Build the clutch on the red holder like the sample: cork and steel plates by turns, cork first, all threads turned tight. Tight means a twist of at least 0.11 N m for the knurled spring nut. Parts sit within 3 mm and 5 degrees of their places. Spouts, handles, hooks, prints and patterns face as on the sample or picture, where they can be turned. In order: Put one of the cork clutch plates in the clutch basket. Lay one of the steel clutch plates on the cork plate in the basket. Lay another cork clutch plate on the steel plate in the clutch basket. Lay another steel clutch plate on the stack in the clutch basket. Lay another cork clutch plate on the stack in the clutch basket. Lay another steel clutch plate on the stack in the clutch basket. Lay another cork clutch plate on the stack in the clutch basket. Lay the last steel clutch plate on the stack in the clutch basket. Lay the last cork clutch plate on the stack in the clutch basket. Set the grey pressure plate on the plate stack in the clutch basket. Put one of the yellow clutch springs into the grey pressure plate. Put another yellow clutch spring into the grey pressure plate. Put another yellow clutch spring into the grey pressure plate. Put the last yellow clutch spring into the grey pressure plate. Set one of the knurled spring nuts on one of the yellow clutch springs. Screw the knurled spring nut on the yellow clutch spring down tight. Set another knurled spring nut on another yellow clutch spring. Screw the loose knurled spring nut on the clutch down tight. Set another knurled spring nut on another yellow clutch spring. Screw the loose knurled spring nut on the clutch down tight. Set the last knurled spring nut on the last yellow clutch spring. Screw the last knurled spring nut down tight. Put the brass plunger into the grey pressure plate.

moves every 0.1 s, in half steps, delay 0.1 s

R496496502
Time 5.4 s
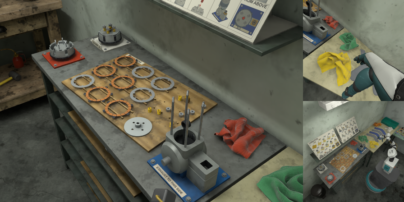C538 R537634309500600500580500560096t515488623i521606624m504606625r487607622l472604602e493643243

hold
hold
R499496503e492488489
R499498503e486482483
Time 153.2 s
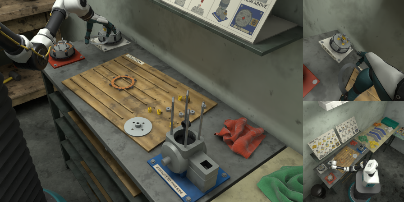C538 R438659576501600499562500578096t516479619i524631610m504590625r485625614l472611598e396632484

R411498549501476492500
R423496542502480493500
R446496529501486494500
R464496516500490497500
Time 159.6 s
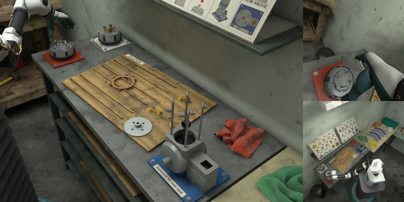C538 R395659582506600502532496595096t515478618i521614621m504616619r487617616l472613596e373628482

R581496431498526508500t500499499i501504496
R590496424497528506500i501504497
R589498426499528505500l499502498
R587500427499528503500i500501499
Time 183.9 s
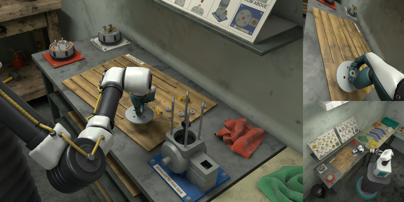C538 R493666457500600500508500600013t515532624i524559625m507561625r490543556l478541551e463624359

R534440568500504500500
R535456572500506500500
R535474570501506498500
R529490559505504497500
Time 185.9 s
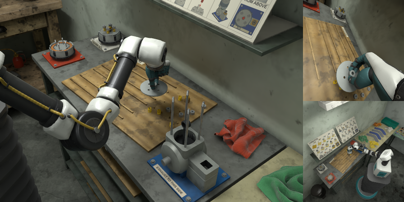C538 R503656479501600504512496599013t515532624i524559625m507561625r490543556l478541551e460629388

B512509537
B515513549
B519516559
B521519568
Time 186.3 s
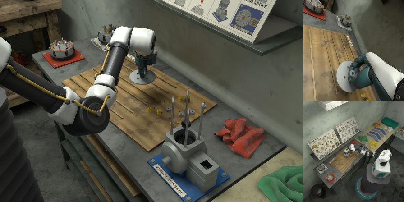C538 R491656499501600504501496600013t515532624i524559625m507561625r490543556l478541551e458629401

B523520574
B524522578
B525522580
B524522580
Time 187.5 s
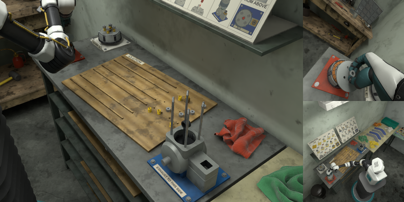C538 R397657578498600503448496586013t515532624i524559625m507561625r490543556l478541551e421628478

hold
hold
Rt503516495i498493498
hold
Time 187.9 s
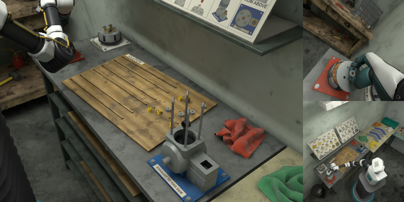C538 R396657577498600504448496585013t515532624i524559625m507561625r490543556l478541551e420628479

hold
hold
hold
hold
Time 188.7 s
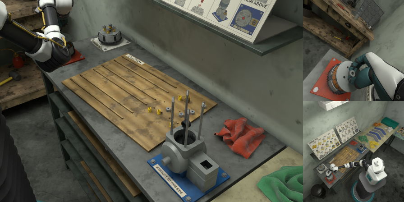C538 R394659580498600503447496584014t516532624i524560625m507561625r490543556l478541551e416629481

R498514498
R499516496
R499526496
R500530498
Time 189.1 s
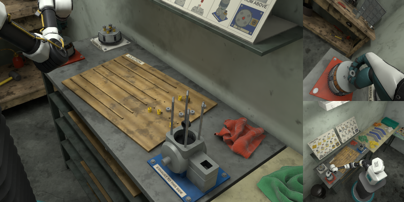C538 R393663580499600503446496584014t516532624i524560625m507561625r490543556l478541551e414630481

R498526498
R497518496
hold
hold
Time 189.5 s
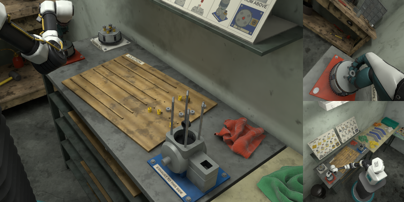C538 R393668580499600503446496584014t516532624i524560625m507561625r490543556l478541551e412631480

R497498496
hold
Rt501512496i499494498m499493497
Rt500504499i500498499m500498499
Rt500499500i500501500m500501500
Rt500497500i500503500m500503500
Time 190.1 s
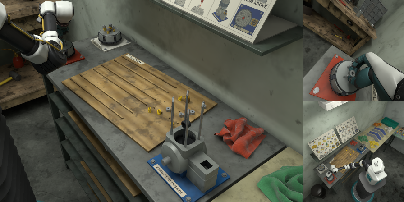C538 R393668580498600503446496584015t516531624i524560625m506561625r490543556l478541551e412631480

Rt500495500i500505500m500505500
Rt500491500i500512500m500510500r500498503l500500503
Rt500494500i500513500m500511500r500497504l500499503
Ri500512499m500506500r500499505l501498506
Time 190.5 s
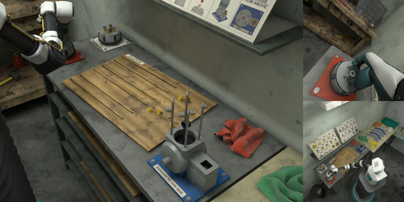C538 R393668580499600503446497584029t516524624i524568625m507569625r490542557l478541552e412631480

Ri500504500m500501500r500499503l500499504
Ri500498500r500500502l500500503
Rr500500502l500500502
Ri500497500r500500502
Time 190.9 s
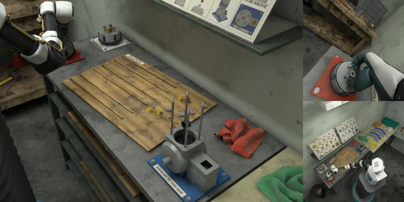C538 R393668580499600503446497584036t515522624i524575625m506572625r490541561l478540557e412631480

Rr500500502
Rr500500502l501500501
R500494498r500500502
R500486498r500500502
R498474498l500499501
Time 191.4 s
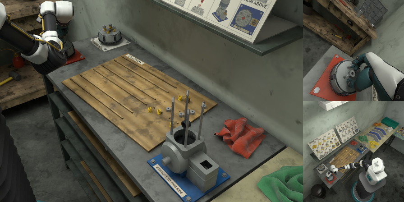C538 R393668580499600503446497584035t515522624i524572625m506572625r490541565l479540559e413631480

R498462498
R497456496
R499462496
R500472498
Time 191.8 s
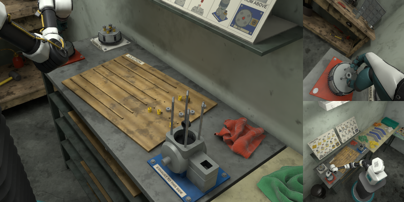C538 R393661580499600503446496584035t515522624i524572625m506572625r490540566l479539560e414630481

R500484498
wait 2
R498496498
R500496498t500504500i500496500m500495500
R513496492498496498500
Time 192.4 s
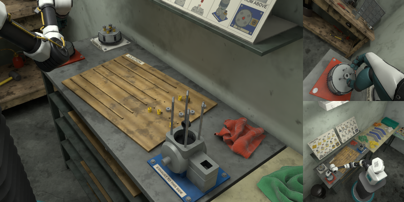C538 R393659580499600503446496584035t515522624i524572625m506572625r490540566l479539560e415629482

R530496486493492497500i500496500m500495500
R541496480493490497500t499503500i500496500m500497500
R543496480498490498500t500501500i500499500m500499500
R535498481500492500500t500506499i500497499m500497499r500500498l500501498
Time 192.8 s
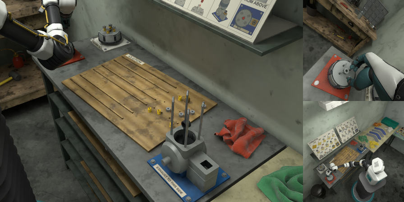C538 R399659578500600500442500582026t515526624i524567625m506566625r490540566l479539560e420627482

R522496488t500500501i500499500m500499500r500500501l501500500
R509496492t500504499i500498499m500497499r500500499l500500499
Rt500499500i500501500m500500501r500500501l500500501
Rm500501500
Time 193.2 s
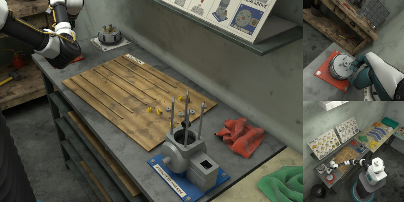C538 R404659575500600500440500580021t515529624i524565625m506564625r490540565l479539559e426624479

Rt500498501i500501501
Rm500501500
B498498493
B494495482
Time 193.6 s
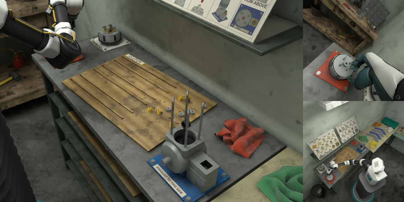C538 R404659575500600500440500580022t515528624i524566625m506565625r490540566l478539560e427624479

B489492468
B484489456
B480486444
B476484436
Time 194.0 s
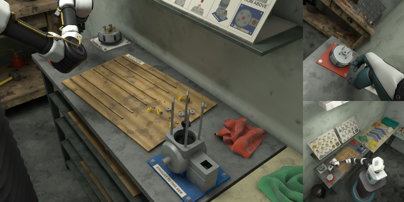C538 R420659567500600500446500584022t515528625i524566625m506565625r490540566l478539560e435624469

B474483429
B472482424
B471482420
B471481419
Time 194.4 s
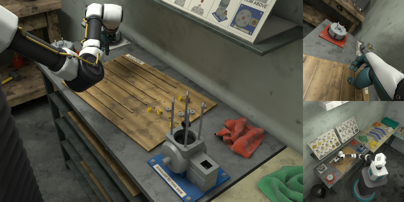C538 R457659540500600500464500593022t515528625i524565625m506565625r490540566l478539560e452624441

B472482422
B474483427
B476484434
B480486442
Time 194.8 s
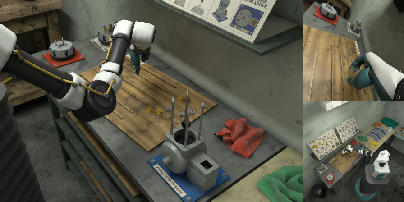C538 R491659502500600500486500599022t515528625i524565625m506565625r490540566l478539560e463624407

B483489453
B488492465
B492494478
hold
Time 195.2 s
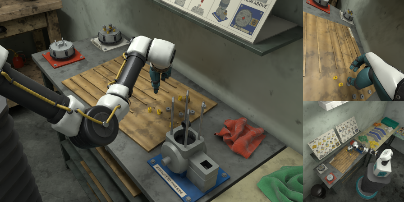C538 R507659474500600500500500600022t515528625i524565625m506565625r490540566l478539560e466624384

hold
hold
hold
hold
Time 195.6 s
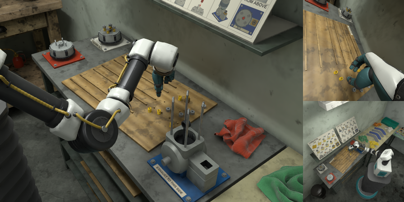C538 R509659471500600500502500600022t515528625i524565625m506565625r490540566l478539560e467624382

hold
R500520494
R498546493500502500500
R498566493
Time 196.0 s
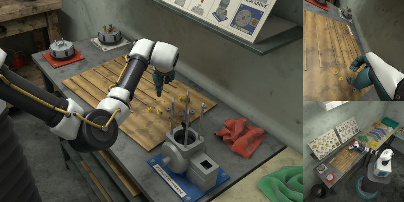C538 R509662471500600500502500600022t515528625i524565625m506565625r490540566l478539560e465625382

R500568494
R498564496
R499552499
R497536500
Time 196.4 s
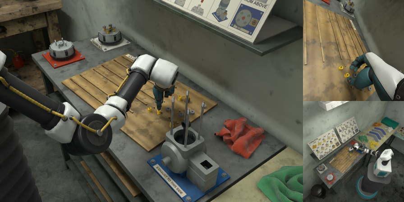C538 R509675470499600500503500600022t515528625i524565625m506565625r490540566l478539560e462628382

R497522500
hold
R497500500
hold
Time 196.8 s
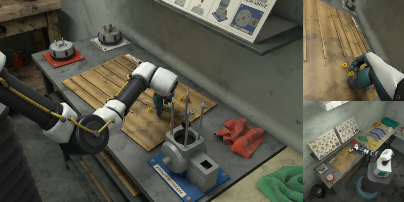C538 R509681470500600500503500600022t515528625i524565625m506565625r490540566l478539560e460630384

hold
R499496499
hold
Rt500506500i500495500m500495500
hold
Ri500495500m500495500
Rt500505500i500495500m500495500
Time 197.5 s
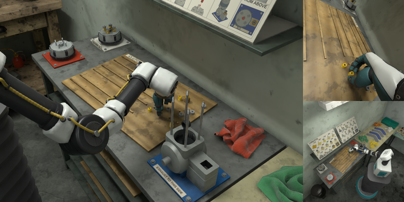C538 R509681470500600500503500600014t515533625i524561625m506561625r490540566l478539560e460630384

Rt500503500i500497500m500498500
Rt500505498i500498499m500498499l501500499
Rt500509497i499496498m500496498r500500497l501500498
Rt501511496i499494498m499494498l501500497
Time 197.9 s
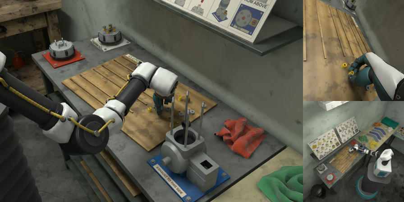C538 R509681470500600500503500600006t515537624i524558625m507558625r490540565l479539559e460630384

Rr500500497
Rr500500497l501500497
Rr500500497
Rl500500498
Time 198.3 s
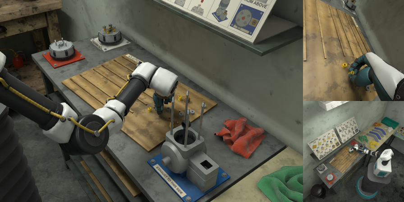C538 R509681470500600500503500600004t515538623i524557625m506557625r490540561l479539555e460630384

Rr500500497l500500498
R497484500
R497462500r500501497l500501498
R496434502501494499500
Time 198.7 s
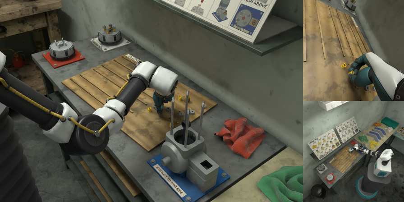C538 R509679470500600500502500600004t515538623i524557625m506557625r490540559l479539553e461629384

R492414506500484500500
R489408512500476500500r499501499l500501499
R487416515500472500500
R485440516500470500500
